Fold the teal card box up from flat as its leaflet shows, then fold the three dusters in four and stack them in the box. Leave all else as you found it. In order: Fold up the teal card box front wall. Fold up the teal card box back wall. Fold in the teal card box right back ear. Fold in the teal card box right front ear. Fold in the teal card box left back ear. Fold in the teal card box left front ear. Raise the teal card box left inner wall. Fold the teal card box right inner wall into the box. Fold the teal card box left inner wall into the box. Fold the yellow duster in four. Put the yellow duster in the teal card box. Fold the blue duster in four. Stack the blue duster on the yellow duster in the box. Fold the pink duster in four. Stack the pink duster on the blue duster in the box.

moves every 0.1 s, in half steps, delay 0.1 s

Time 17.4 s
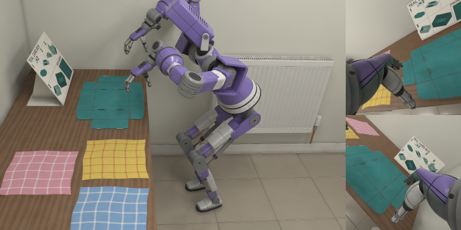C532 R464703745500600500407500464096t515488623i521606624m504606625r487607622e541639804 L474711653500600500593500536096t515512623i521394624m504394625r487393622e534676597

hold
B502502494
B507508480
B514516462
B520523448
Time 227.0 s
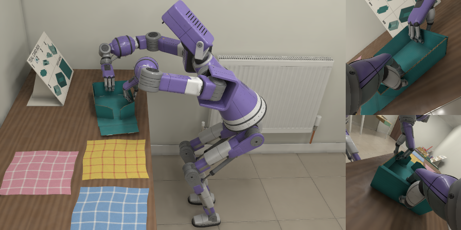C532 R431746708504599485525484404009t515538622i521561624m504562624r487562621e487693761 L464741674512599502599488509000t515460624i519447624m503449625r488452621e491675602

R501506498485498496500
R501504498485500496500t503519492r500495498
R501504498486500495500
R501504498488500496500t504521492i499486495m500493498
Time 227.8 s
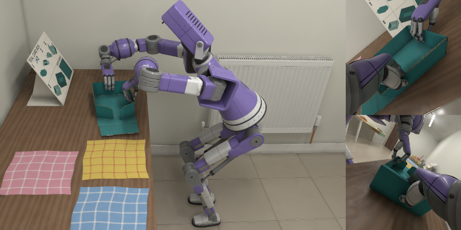C532 R431746708508595470524469408004t515540622i521558624m504559624r487560621e488698761 L464741674512599502599488509000t515460624i519447624m503449625r488452621e491675602

Rr501495498
hold
R502504494503498500500 Lm501505498r500504498
R502504494507498500500
R502506494510500503500
R502506494512500504500 Lm501506497r501502499
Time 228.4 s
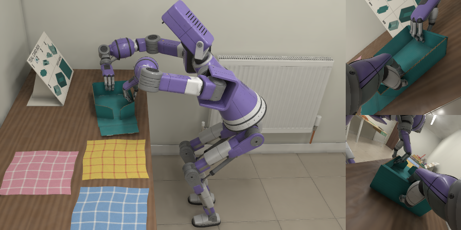C532 R431746708507596474525473407004t515540622i521558624m504559624r488559621e487697761 L464741674512599502599488509000t515460624i519447624m504449625r487452621e491675602

R503506492513500502500
R503508492516500502500
R503510492516500502500 Lr501504498
R503510492515500504500
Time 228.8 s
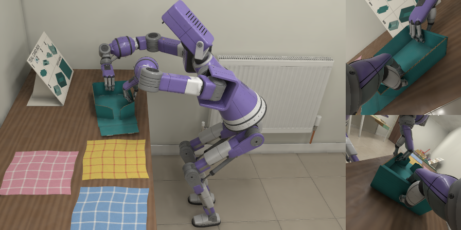C532 R431746708505598483525482405004t515539622i521558624m504559623r488559621e487695761 L464741674512599502599488509000t515460624i519447624m504449625r487452621e491675602

R502512494515500504500
R502512494516500502500
R502514494516500502500
R502514494515498504500
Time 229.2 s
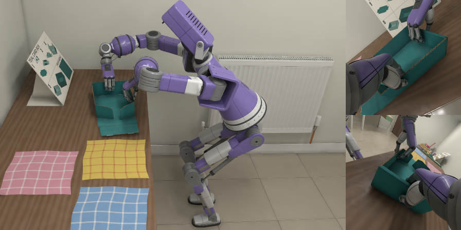C532 R431746708502600494525494403004t515539622i521557624m504558623r488558620e487691761 L464741674512599502599488509000t515460624i519447624m504449625r487452621e491675602

R502516494513498502500t505522490r500498499
R502516494512500501500
hold
hold
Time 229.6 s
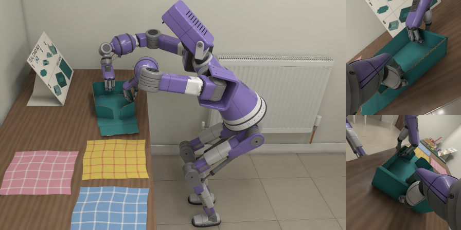C532 R432746707500600501525501403004t516538622i521557624m504557623r488558620e487689760 L464741674512599502599488509000t515460624i519447624m504449625r487452621e491675602

R501514498t504520492i499490496m500497499r500499500
R503512500t504516495i499493497m500498499r500500501
R502514501t504512496i499495497m500499499
R502516501t504510497i499496498
R500520503t503508497i500497499m500500501
R499522502t502507498i500498500m500500501r500499499
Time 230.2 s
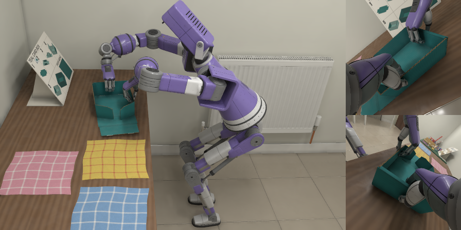C532 R432747708500600501525501403005t517538623i520558623m504558623r488558621e487690760 L464741674512599502599488509000t515460624i519447624m504449625r487452621e491675602

R499522502
R500518500i500496499m500498499
R500514500r500501500
R499514502t500506499
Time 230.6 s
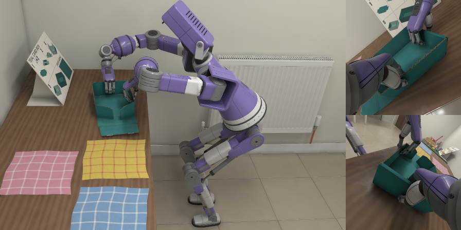C532 R432749708500600501526501403006t517537623i521558624m504558623r488558620e487690760 L464741674512599502599488509000t515460624i519447624m504449625r487452621e491675602

R499512502i500497500m500499500
Rr500501501
Rm500498500
Rt500507498i500496499
Rr500499500
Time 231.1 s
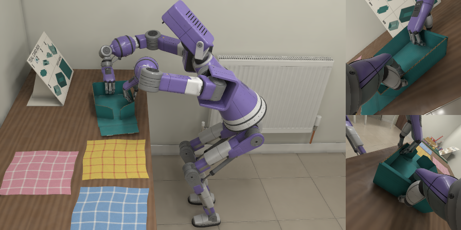C532 R432750708500600501526501403006t517537623i521558625m504558624r488560621e487691760 L464741674512599502599488509000t515460624i519447624m504449625r487452621e491675602

hold
Rt500509497i499494498m500497499
Rt501519493i499489496m500494498r500498499
R499506502t502527488i499485494m500492497r500496499
R499504502r500497499
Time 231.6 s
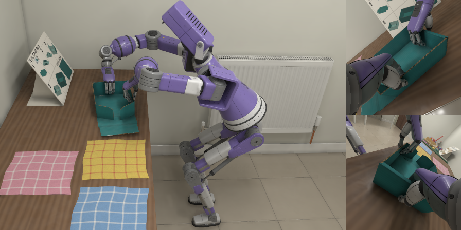C532 R432750708500600501526501403004t516539623i520557625m504558624r488558621e487691760 L464741674512599502599488509000t515460624i519447624m504449625r487452621e491675602

Ri499484493m501491496
R497502500r500497499
Ri500484493
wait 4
Rt501527487
hold
hold
Lt501483494i501508497m500503499r500502499
Lt500498500i500501500m500501500r500501500
R498504499 Lt500501500i500499500m500499500r500499500
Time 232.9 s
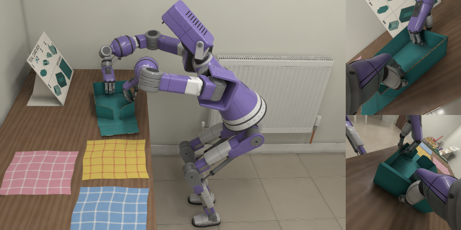C532 R432750708500600502526502403004t516539623i520557625m505557624r487558621e487691760 L464741674512599502599488509000t515461624i520447625m504449625r487452621e491675602

Lt500501500i499498500m500498500r500498500
R499506502 Lt500501499i499498500m500497500r500497500
L500500500t500502499i499497500m500497500r500497500
L500490500499500502500t500508499i500492500m500490500r501493500
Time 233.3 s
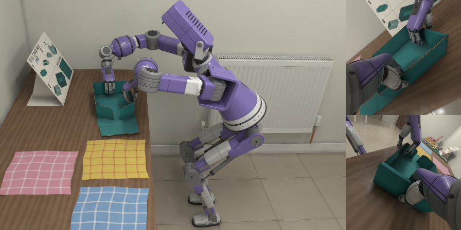C532 R432750708500600502526501403004t516539623i520557625m505557624r487558621e487691760 L464743674512599502599488510004t515463624i519444625m504446625r487449621e490676602

L500478500499498504500t500513500i501486500m500488499r500482501
L498464499498496506500t500516501i502482501m500485500r500478501
L498454496498496509500t500517501i501481501m500483501r500479500
L499450492498494509500t500517500i501482500m500481500r500486500
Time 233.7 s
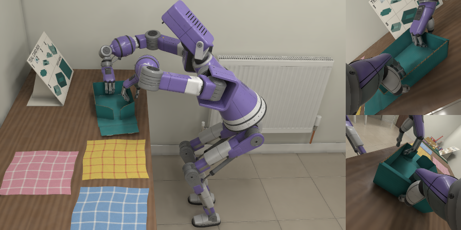C532 R432750708500600502526501403003t516539623i520557625m505558624r487558621e487691760 L464736674508600501599492512039t515481624i520424626m504428625r487426622e491672602

L498454483498492509500t500517500i501484500m500481500r500484500
L492462471498492506500t500511500i501491500r500487500e516472482
Rt500526487 L489472462499492504500i500496500
L488484456499492504500r500497499
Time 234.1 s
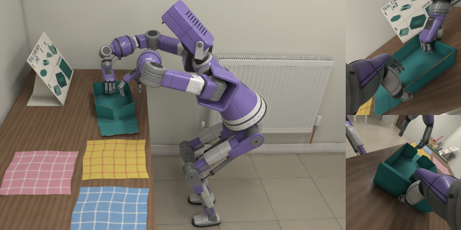C532 R432750708500600501526501403003t516539623i520557625m505558624r487558621e487691760 L462728668503600500598497517072t515497624i521410626m504410625r487410622e494667598

L486490452499494504500
L483496450499496502500
L480498450
L479502452500498500500
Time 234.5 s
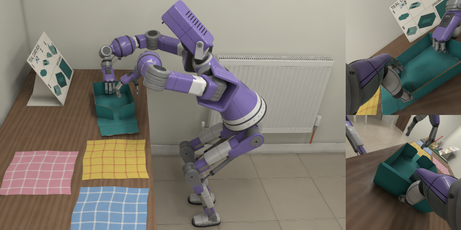C532 R432750708500600501526501403003t516539623i520557625m505558624r487558621e487691760 L459726658501600500598499521073t515497624i521409626m504409625r487409621e498667589

L480502453500498500500e519506464
L480502453e521502466
L478500453500498500500
L478502453500498500500
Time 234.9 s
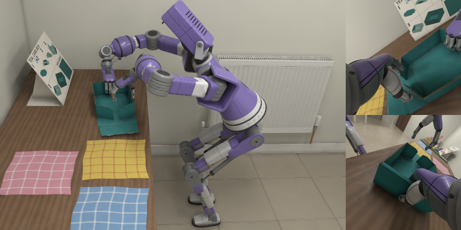C532 R432750708500600501526501403003t516539623i520557625m505558624r487558621e487691760 L456726649501600500598499521073t515497624i521409626m504409625r487409621e501668583

L478504453
L476506455499498502500
L477512458
L481526466500498500500
